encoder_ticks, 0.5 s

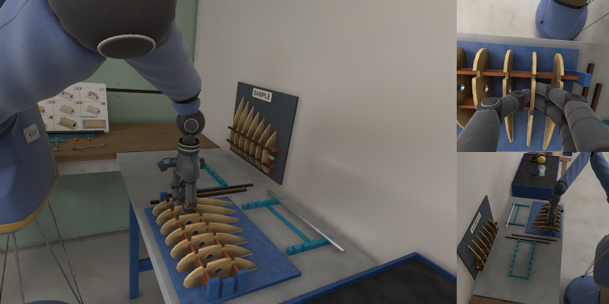R joints 128 45 -122 132 -67 16 73, 578 -218 64, 0 5 -100, -17 98 5, 0, tips 0 -12 176, 15 11 177, -15 11 178. Torso joints 576. Base. Camera 439 -945 497, 32 89 -32, 95 -30 11
3499,2563,657,3547,1282,2233,2878,0,0,-12,176,15,11,177,-15,11,178,576,0,0,2048

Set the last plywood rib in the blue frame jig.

3499,2563,657,3547,1282,2233,2878,14,0,-22,176,15,20,178,-15,20,178,576,0,0,2048
